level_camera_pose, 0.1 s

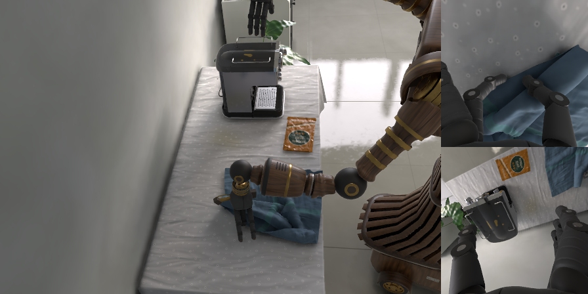R 62 769 1356, 0 100 0, -42 0 -91, 126, tips 0 -75 145, 23 74 147, 0 74 147, -23 74 147. L -82 1266 874, -10 99 -7, -19 5 98, 26, tips 0 23 145, 23 -102 129, 0 -21 146, -23 -102 130. Camera 1290, -9 71 70, 99 12 0
R515692589500600500458500409126t500500500i500500500m500500500r500500500 L480816468490599493481505598026t500500500i500500500m500500500r500500500

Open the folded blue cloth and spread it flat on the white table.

R515693589500600500458500409126 L479818469490599493480505598026m500499500
